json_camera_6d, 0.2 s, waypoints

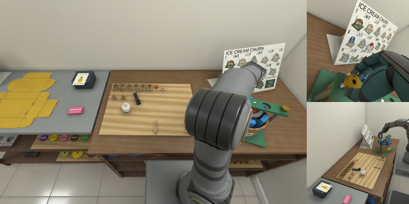R 366 -49 639, -2 60 80, 64 -60 47, 22, tips 12 22 104, 21 57 105, 5 57 105. Base. Head 0 52. Camera 1543, 0 -61 -79
{"arm": {"position": [0.366, -0.049, 0.639], "rotation": [-0.767, -0.523, 0.373, 0.641, -0.605, 0.472], "gripper": 0.022, "thumb": [0.012, 0.022, 0.104], "index": [0.021, 0.057, 0.105], "middle": [0.005, 0.057, 0.105]}, "base": [0.000, 0.000, 0.000], "head": [-0.001, 0.909]}

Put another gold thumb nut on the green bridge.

{"arm": {"position": [0.365, -0.049, 0.642], "rotation": [-0.767, -0.522, 0.373, 0.641, -0.605, 0.472], "gripper": 0.007, "thumb": [0.014, 0.040, 0.099], "index": [0.019, 0.048, 0.103], "middle": [0.005, 0.048, 0.102]}, "base": [0.000, 0.000, 0.000], "head": [-0.003, 0.908]}
